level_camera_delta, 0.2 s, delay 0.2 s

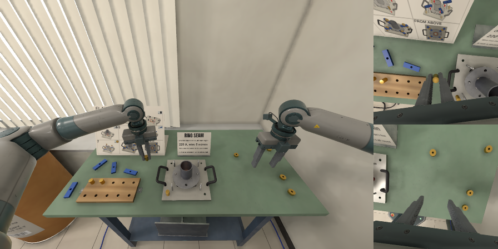R 338 461 345, 0 100 0, 100 0 0, 70. L -197 483 402, -1 100 0, 97 1 24, 17. Base. Head 0 35. Camera 755, 0 58 81, 100 0 0

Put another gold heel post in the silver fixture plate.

R501500500500500500500 L601515542501489500483 B500500500
